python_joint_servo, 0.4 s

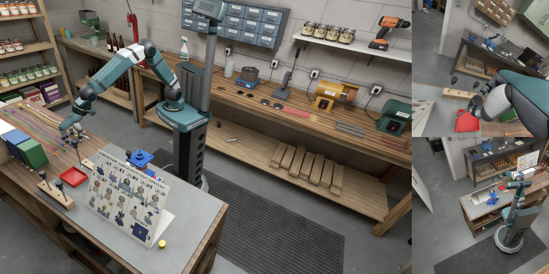R joints -2 25 96 20 17, 683 44 305, 5 18 -98, 98 -21 1, 12, tips 15 27 124, 15 65 125, 6 44 63. Torso joints 675. Base. Camera 857 1003 1008, -60 -52 -61, -70 70 9
arm.servo_j([-0.031, 0.428, 1.680, 0.356, 0.300])
arm.gripper.move(0.012)
arm.move_thumb(0.015, 0.027, 0.124)
arm.move_index(0.015, 0.065, 0.125)
arm.move_middle(0.006, 0.044, 0.063)
torso.move(0.675)
base.move(0.000, 0.000, 0.000)

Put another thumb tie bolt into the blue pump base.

arm.servo_j([-0.046, 0.130, 1.982, 0.364, 0.291])
arm.gripper.move(0.000)
arm.move_thumb(0.016, 0.037, 0.121)
arm.move_index(0.016, 0.055, 0.122)
arm.move_middle(0.006, 0.045, 0.062)
